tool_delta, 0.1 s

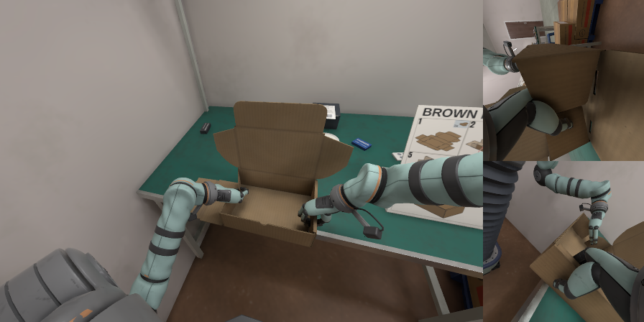R 145 497 248, 4 100 -1, -95 4 31, 3, tips 14 33 102, 17 49 103, 5 49 102. L -59 493 370, 25 64 73, -95 2 31, 0, tips 11 -33 104, 16 -46 106, 3 -44 104. Base. Head 34 35. Camera 1312, -7 69 72, 99 11 0

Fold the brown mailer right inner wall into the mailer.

R499503501513500501497t504532480i500482491m500491495 L496499499501500500500t500500500i500500500m500498499 B500500500 E500500
